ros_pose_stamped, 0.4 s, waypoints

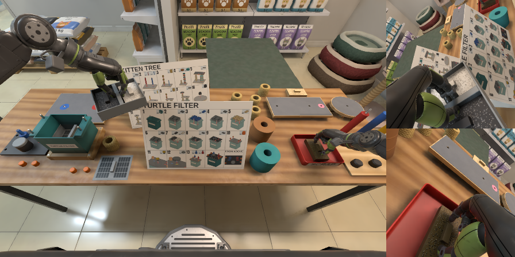R 488 -571 43, 0 0 -100, 100 -1 0, 30, tips 15 16 124, 15 78 125, 6 44 73, -10 42 63, -22 40 57. L 515 243 332, -1 1 -100, -50 87 1, 7, tips 15 -35 124, 23 -57 125, 7 -57 125, -10 -43 56, -22 -42 51. Base. Head 0 52. Camera 99 -1 681, 61 0 -79, 0 -100 0
right_pose: {position: {x: 0.4885, y: -0.5708, z: 0.0428}, orientation: {x: -0.709, y: -0.705, z: -0.001, w: 0.001}}
right_gripper: {position: 0.0299}
right_thumb: {thumb_x: 0.0147, thumb_y: 0.0159, thumb_z: 0.1244}
right_index: {index_x: 0.0151, index_y: 0.0776, index_z: 0.1254}
right_middle: {middle_x: 0.0062, middle_y: 0.0440, middle_z: 0.0730}
right_ring: {ring_x: -0.0103, ring_y: 0.0415, ring_z: 0.0629}
right_little: {little_x: -0.0219, little_y: 0.0399, little_z: 0.0570}
left_pose: {position: {x: 0.5145, y: 0.2433, z: 0.3315}, orientation: {x: 0.259, y: -0.966, z: -0.004, w: 0.004}}
left_gripper: {position: 0.0066}
left_thumb: {thumb_x: 0.0148, thumb_y: -0.0352, thumb_z: 0.1240}
left_index: {index_x: 0.0231, index_y: -0.0569, index_z: 0.1253}
left_middle: {middle_x: 0.0067, middle_y: -0.0568, middle_z: 0.1254}
left_ring: {ring_x: -0.0098, ring_y: -0.0427, ring_z: 0.0555}
left_little: {little_x: -0.0221, little_y: -0.0420, little_z: 0.0509}
base: {forward: 0.0000, left: 0.0000, turn_left: 0.000}
head: {pan: 0.000, tilt: 0.909}

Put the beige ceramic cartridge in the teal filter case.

right_pose: {position: {x: 0.4892, y: -0.5647, z: 0.0839}, orientation: {x: -0.709, y: -0.705, z: -0.001, w: 0.005}}
right_gripper: {position: 0.0307}
right_thumb: {thumb_x: 0.0148, thumb_y: 0.0154, thumb_z: 0.1244}
right_index: {index_x: 0.0151, index_y: 0.0772, index_z: 0.1254}
right_middle: {middle_x: 0.0062, middle_y: 0.0441, middle_z: 0.0734}
right_ring: {ring_x: -0.0102, ring_y: 0.0411, ring_z: 0.0661}
right_little: {little_x: -0.0208, little_y: 0.0396, little_z: 0.0591}
left_pose: {position: {x: 0.5144, y: 0.2427, z: 0.3325}, orientation: {x: 0.259, y: -0.966, z: 0.000, w: 0.005}}
left_gripper: {position: 0.0000}
left_thumb: {thumb_x: 0.0163, thumb_y: -0.0541, thumb_z: 0.1171}
left_index: {index_x: 0.0211, index_y: -0.0469, index_z: 0.1211}
left_middle: {middle_x: 0.0056, middle_y: -0.0471, middle_z: 0.1211}
left_ring: {ring_x: -0.0099, ring_y: -0.0429, ring_z: 0.0552}
left_little: {little_x: -0.0217, little_y: -0.0420, little_z: 0.0510}
base: {forward: 0.0000, left: -0.0003, turn_left: 0.000}
head: {pan: 0.000, tilt: 0.902}
